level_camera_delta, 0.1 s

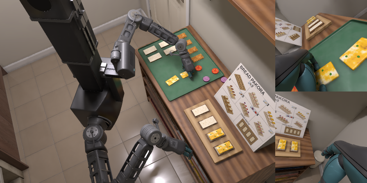R 4 1270 449, 0 100 0, 98 0 -21, 96, tips 15 -12 123, 21 106 124, 4 106 125, -13 107 122. L 113 1602 1115, 0 100 2, -42 -1 91, 26, tips 16 -19 106, 17 -75 107, 6 -44 71, -10 -40 63. Base. Camera 2404, -12 84 53, 99 14 0

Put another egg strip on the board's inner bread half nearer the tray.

R500500500 L500497499500500500485t500496499i500503499m500500498r500500498
